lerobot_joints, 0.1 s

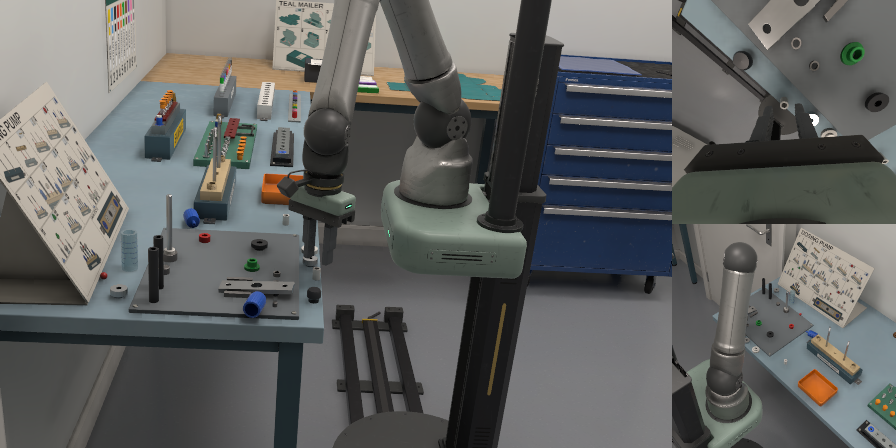R joints -24 24 28 131 -23 30 20, 287 282 42, 0 0 -100, 77 -64 0, 31. Torso joints 543. Base. Camera 348 1527 598, -7 -93 -37, -100 4 7
{"j1.pos": -23.8, "j2.pos": 23.9, "j3.pos": 28.3, "j4.pos": 130.7, "j5.pos": -22.9, "j6.pos": 30.1, "j7.pos": 20.0, "grip.pos": 28, "t1.pos": 543.4, "forward.pos": 0.0, "left.pos": 0.0, "turn_left.pos": 0.0}

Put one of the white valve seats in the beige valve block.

{"j1.pos": -24.1, "j2.pos": 24.4, "j3.pos": 27.8, "j4.pos": 130.7, "j5.pos": -23.3, "j6.pos": 29.7, "j7.pos": 20.3, "grip.pos": 28, "t1.pos": 543.3, "forward.pos": 0.0, "left.pos": 0.1, "turn_left.pos": 0.0}
